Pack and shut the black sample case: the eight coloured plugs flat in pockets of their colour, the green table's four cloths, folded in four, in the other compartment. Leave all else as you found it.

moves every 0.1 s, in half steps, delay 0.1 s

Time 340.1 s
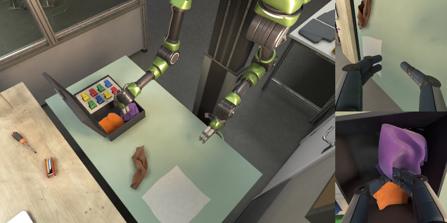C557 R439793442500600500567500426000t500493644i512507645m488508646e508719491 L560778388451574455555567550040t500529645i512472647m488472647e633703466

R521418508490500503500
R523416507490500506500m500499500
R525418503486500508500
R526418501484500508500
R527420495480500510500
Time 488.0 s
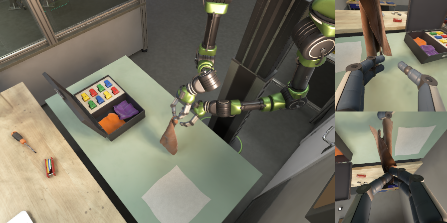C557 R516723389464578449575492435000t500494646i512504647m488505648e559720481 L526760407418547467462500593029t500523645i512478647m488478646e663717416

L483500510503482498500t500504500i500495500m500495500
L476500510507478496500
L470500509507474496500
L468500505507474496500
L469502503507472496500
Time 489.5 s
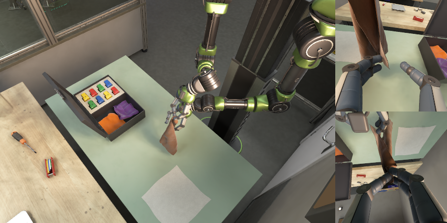C557 R516723389464578449575492435000t500494646i512504647m488505648e559720481 L511766402435554447434496575039t500529645i512472647m488472647e644721413

hold
L500500500
hold
hold
hold
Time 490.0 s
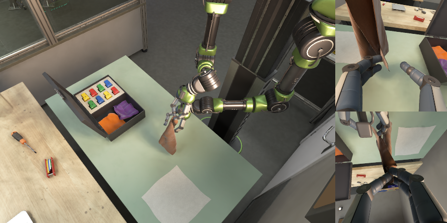C557 R516723389464578449575492435000t500494646i512504647m488505648e559720481 L510768400435554447434496575039t500529645i512472647m488472647e643721414

hold
L502498503
hold
hold
hold
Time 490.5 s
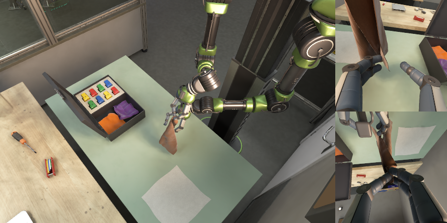C557 R516723389464578449575492435000t500494646i512504647m488505648e559720481 L510767400435554447434496575039t500529645i512472647m488472647e643721414

hold
L501500502
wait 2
L504498500t500497499i500503499m500503499
L505498497t500496500i500505500m500505500
L507498496
L509500495t500497501i500504501m500504501
L509500495t500496500i500505500m500505500
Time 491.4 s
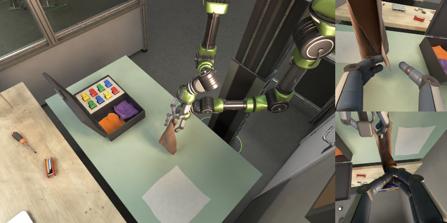C557 R516723389464578449575491435000t500494646i512504647m488505648e559720481 L511767400435554447434496575033t500525645i512476646m488476646e643721414

L508500493t500496500i500505500m500505500
L508498493t500495500i500506500m500505500
L506498494t500496500i500505500m500505500
L507498496t500496500i500505500m500505500
L507500496t500496500i500506500m500505500
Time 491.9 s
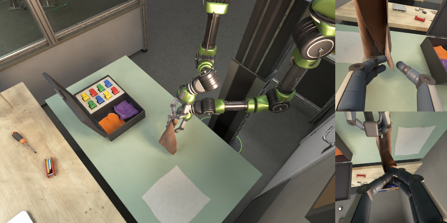C557 R516723389464578449575492435000t500494646i512504647m488505648e559720481 L512768398435554447434496575020t500519645i512483647m488482647e644721414

Lt500496500i500505500m500505500
Lt500496500i500506500m500505500
L503498501t500496500i500506500m500505500
Lt500496500i500506500m500505500
Lt500496501i500506500m500506500
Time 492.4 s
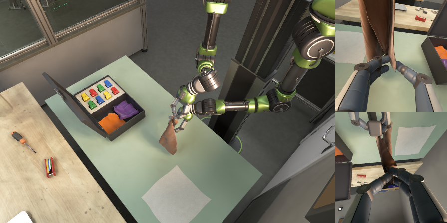C557 R516723389464578449575492435000t500494646i512504647m488505648e559720481 L513768397435554447434496575006t500514645i512491647m488490647e645721414

Lt500496501i500506500m500506500
Lt500495500i500506500m500506500
Lt500494499m500506499
Lt500493499
Lt500496498i500504498m500503498
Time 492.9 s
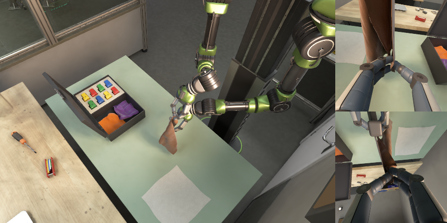C557 R516723389464578449575492435000t500494646i512504647m488505648e559720481 L513768397435554447434496575000t500509647i512497648m488496648e645721414

Lt500492496i500507496m500507497
Lt500490496i500509496m500509497
Lt500490496m500508497
hold
hold
hold
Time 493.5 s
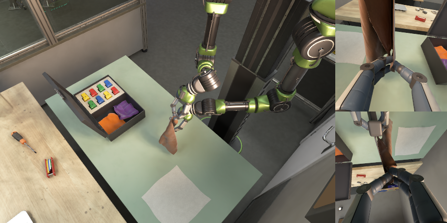C557 R516723389464578449575492435000t500494646i512504647m488505648e559720481 L513768397435554447434496575000t500508647i512497648m488496648e645721414

hold
hold
hold
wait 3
R501498502497500499500
R501498502492504498500 L502498499500502500500
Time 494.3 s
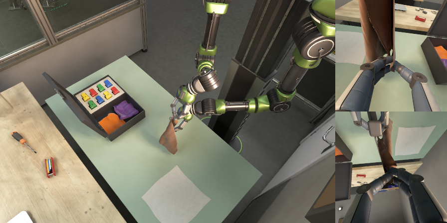C557 R516723389464578449575492435000t500494646i512504647m488505648e559720481 L513768397435554447434496575000t500508647i512497648m488496648e645721414

R498500501484506496500 L501496497
R496500500474512492500 L501496495500504500500
R493500500465516488500 L502494492500504500500
R491500501461522482500 L502494492500506500500
R491500501460524480500 L502494492
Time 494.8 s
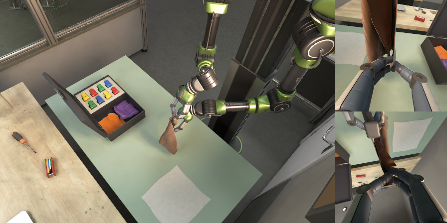C557 R516723389464573441571481433000t500494646i512504647m488505648e560720484 L513767396434554448436496576000t500508647i512497648m488496648e646721414

R492500502462526476500 L502496492500506500500
R493500504464526475500 L502498492498506501500
R493500504467528473500 L502500492497508499500
R492502507469530472500 L502502492497508499500
R492502507470532474500 L503502493497508499500
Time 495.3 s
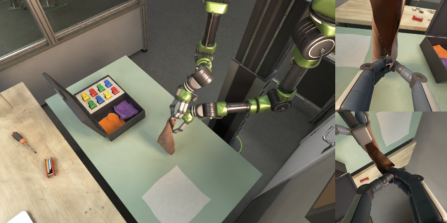C557 R514723388463561430553452430000t500494646i512504647m488505648e560721490 L513767395432554450439496579000t500508647i512497648m488496648e646720415

R492504510470534474500 L501502495497508499500
R490504511472534473500 L501504495495508499500
R490504511473534472500 L501504495495508499500
R488504512473534472500 L501504495496508498500
R491504512473532472500 L500504493497508499500
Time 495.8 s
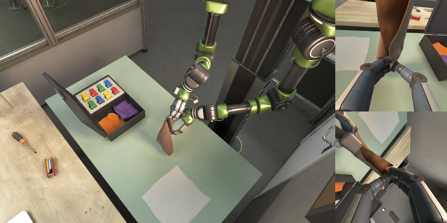C557 R511724390458554427526430433000t500494646i512504647m488504648e560721492 L513768393430553453444499583000t500508647i512497648m488496648e646720415

R489504513474532469500 L500504493497506499500
R489504513473530467500 L501504495497506499500
R489504513475528466500 L502504496496506498500
R489504513476528463500 L502502496496506498500
R489504513477526462500 L504502495497506499500
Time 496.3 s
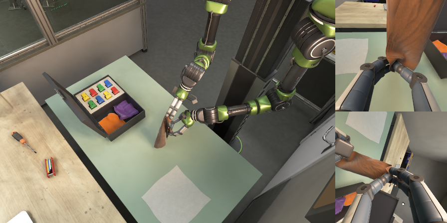C557 R509725392453550428495417445000t500494646i512504647m488504647e561721495 L513769392428553455448501585000t500508647i512498648m488496648e645721416

R491504512479526461500 L504500495497508499500
R490504515481526460500 L506502494492510495500
R490504515481526460500 L506500494489512493500
R490504518483526461500 L507500496485514490500
R490504518483528461500 L510498497483516491500
